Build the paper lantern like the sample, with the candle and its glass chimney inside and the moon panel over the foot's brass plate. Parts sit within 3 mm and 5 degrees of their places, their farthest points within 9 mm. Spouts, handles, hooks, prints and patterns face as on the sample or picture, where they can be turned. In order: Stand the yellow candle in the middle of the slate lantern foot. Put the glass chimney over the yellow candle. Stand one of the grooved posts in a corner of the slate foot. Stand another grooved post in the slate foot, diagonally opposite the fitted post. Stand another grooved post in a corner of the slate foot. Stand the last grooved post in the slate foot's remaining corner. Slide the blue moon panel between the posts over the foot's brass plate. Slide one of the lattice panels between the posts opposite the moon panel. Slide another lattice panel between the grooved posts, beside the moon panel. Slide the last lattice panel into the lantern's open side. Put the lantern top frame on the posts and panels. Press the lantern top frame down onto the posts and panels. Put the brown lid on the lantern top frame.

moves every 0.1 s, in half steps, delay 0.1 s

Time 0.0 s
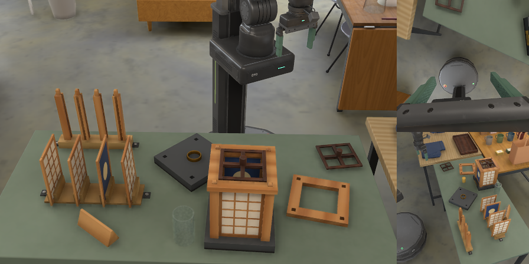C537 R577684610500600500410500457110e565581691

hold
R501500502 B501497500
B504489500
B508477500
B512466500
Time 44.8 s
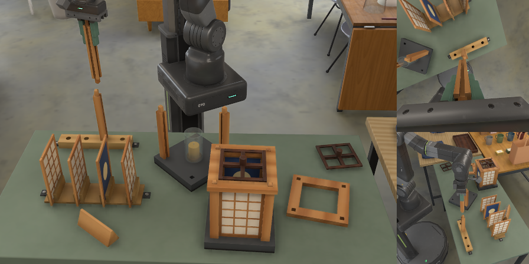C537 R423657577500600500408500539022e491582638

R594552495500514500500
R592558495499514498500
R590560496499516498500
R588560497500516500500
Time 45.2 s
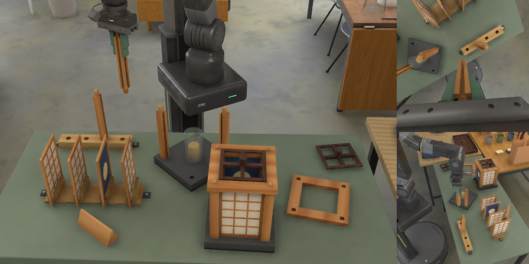C537 R444668576500600500413500549022e499580645

R590560496500514500500
R590558496497514499500
R588558497497516499500
R588560497499516498500
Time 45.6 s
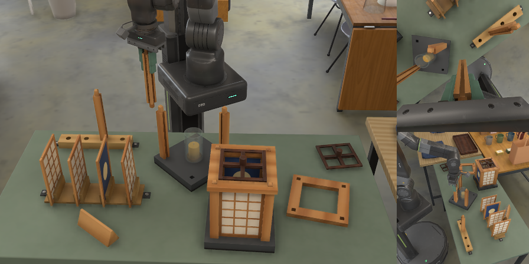C537 R463681575499600500419500559022e502580647

R590560496500516500500
R587560495500516500500
R585560495499514498500
R579558496499514498500
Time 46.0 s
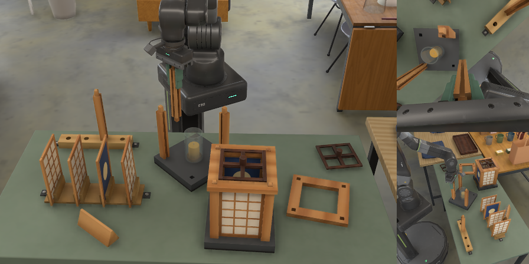C537 R483695574499600500427499569022e504580645

R556552497499512498500
R534544499499508498500
R515526499
hold
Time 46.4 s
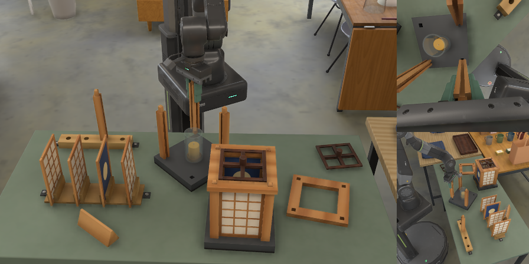C537 R495706574500600500434500575022e506581637

hold
hold
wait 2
R498500501
hold
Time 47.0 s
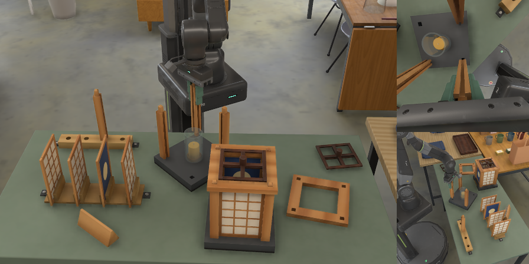C537 R496708574500600500434500575022e507581636

hold
hold
R500508500
R498518501
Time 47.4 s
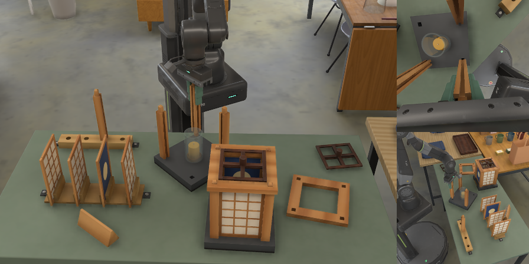C537 R496708574500600500434500575022e507581636

R498522501
R500522500
R501524502
R501526502
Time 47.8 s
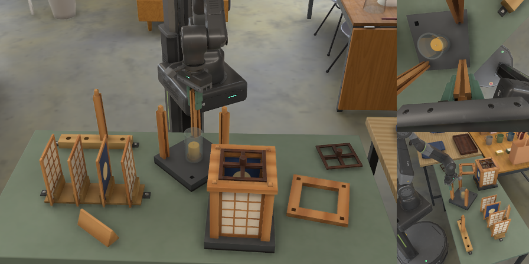C537 R495713573500600500434500575022e507582631

R501534502
R501536502
R501526502
hold
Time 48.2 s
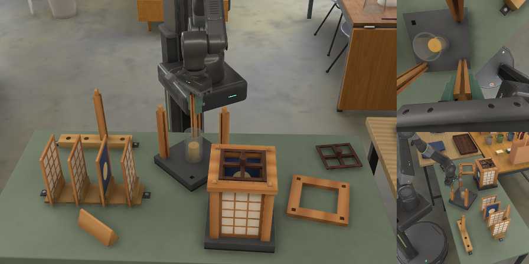C537 R495716574500600500434500575022e507583627

hold
R501506502
R501496502
R501494502
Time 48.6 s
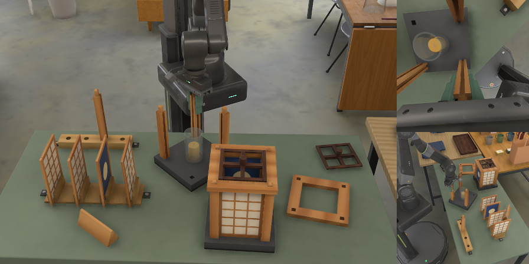C537 R495716574500600499434500575022e507583627

hold
hold
R501494502500502500520
hold
hold
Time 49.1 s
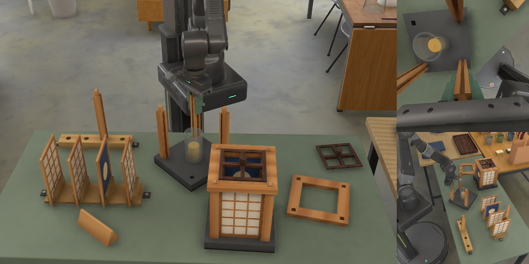C537 R495716574500600499434500575022e507583628

hold
hold
hold
hold
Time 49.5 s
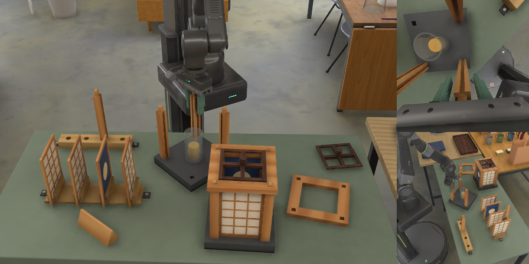C537 R495716574500600499434500575042e507583628

hold
R500472500
R500444500
R501426502
R497420503500498500500
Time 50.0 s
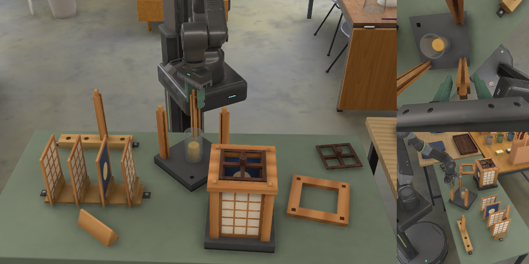C537 R495708574500600499434500576042e507581634

R482420502500488500500
R461428503502480499500
R432452505502474499500
R408478505501472502500
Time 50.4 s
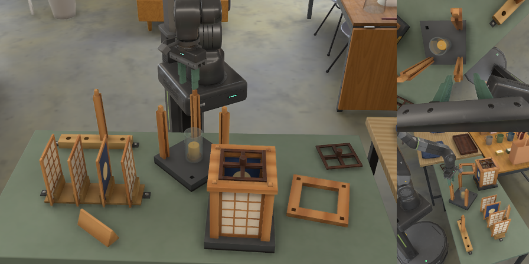C537 R489691574500600500427501568042e505579648

R398494504501472502500
R398500504500472500500
R398502506501470502500
R396502507501470502500
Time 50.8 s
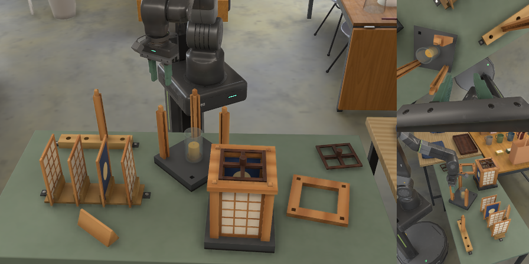C537 R467690575501600500414501551042e502580645

R396502507501472502500
R396502505501472502500
R398502506501472502500
R398504506499472503500
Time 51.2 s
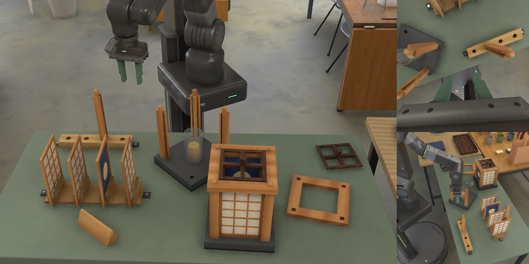C537 R444690576501600500405501530042e495581637

R400504505499472503500
R406504505501472502500
R427508504501478502500
R450510503501486502500
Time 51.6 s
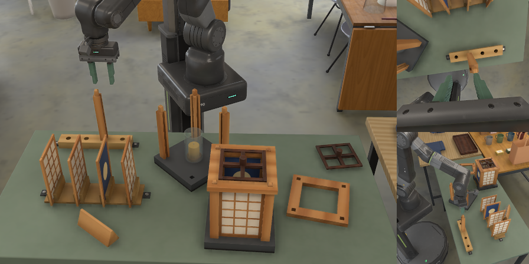C537 R423691577501600500401501510042e485584629

R475506502501492502500
hold
R500498500
hold
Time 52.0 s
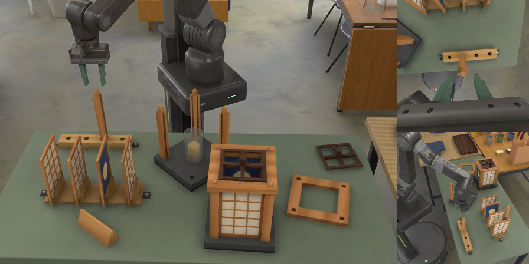C537 R418692577500600500400500505042e480586627

R503504501
R503524501
R503544501
R503554501
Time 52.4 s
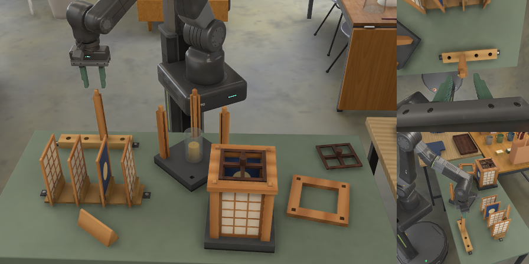C537 R418696577500600500400500505042e480587626

R503558501
R503576501
R501588502500500500460
R501562502500500500460
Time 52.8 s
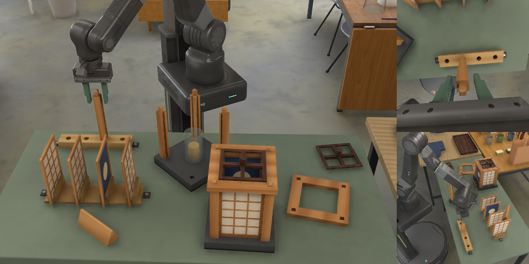C537 R418711577500600501400500505042e475590620

R502524499498500501460
R503502501498500501464
R503500501
hold
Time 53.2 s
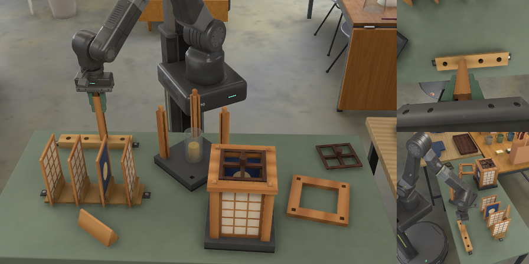C537 R418717577500600500400500505022e471593616

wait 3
R503478501
R506456498500498500500
R521444486500490500500
R540448469500482500500
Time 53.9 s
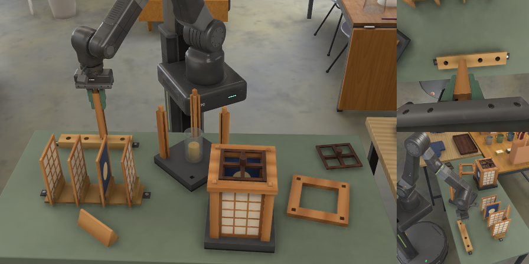C537 R418712577500600500400500504022e473591618

R559464450500478500500
R572480434500476500500
R577488424500476500500
R576488420500476500500
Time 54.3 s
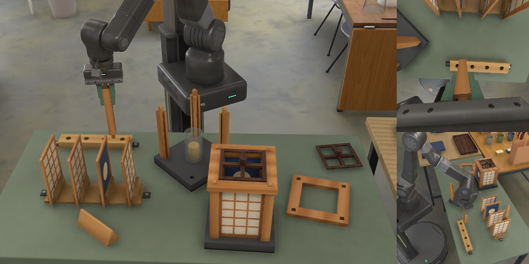C537 R430704566500600500401500489022e482589618

R574486421499476498500
R572488422499476498500
R575488423497476499500
R578490426498478501500
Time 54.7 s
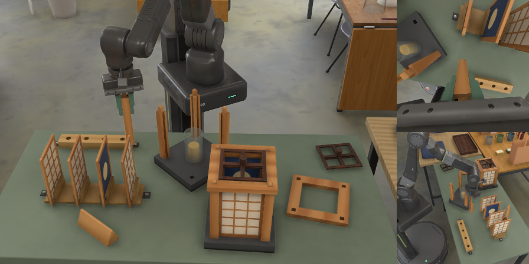C537 R446702549500600501404500471022e488590612

R582494433498478501500
R589502439499476498500
R595506450499476498500
R598508459500476500500
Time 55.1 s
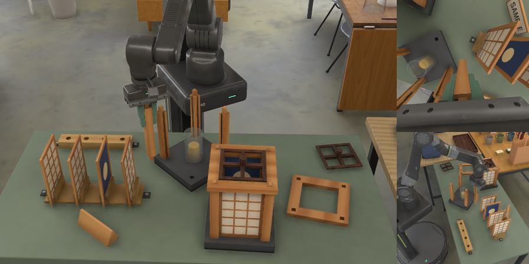C537 R465701534500600500411500454022e495592606

R601510473500478500500
R596512483499478498500
R572520494497482499500
R545526501498486501500
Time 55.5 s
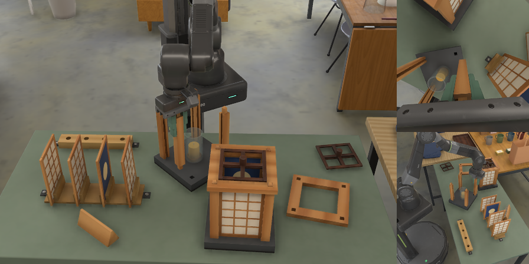C537 R486704527500600501421500439022e504594602

R522518503500492500500
R507506502
hold
hold
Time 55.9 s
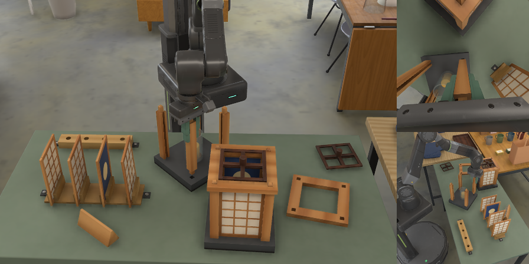C537 R493708526500600500425500434022e507595600

hold
hold
R499496504
hold
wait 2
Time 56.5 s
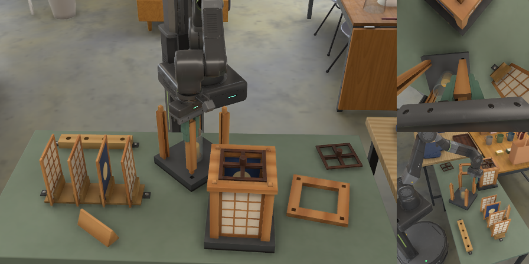C537 R492707527500600500425500434022e507595601

R501508504
R503518503
R503520501
R501520502
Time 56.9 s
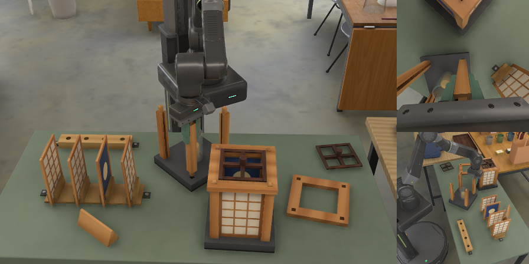C537 R493710527500600500425500434022e507595600

R499524503
R499526504
R501532504
R501534504
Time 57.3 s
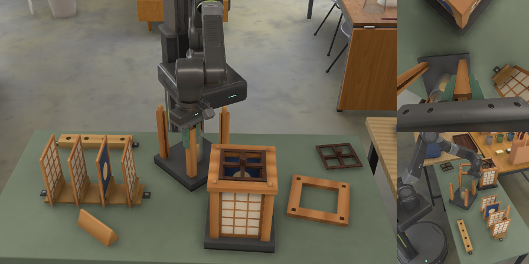C537 R492714527500600500425500434022e507597597

R501526502
hold
hold
R501504504
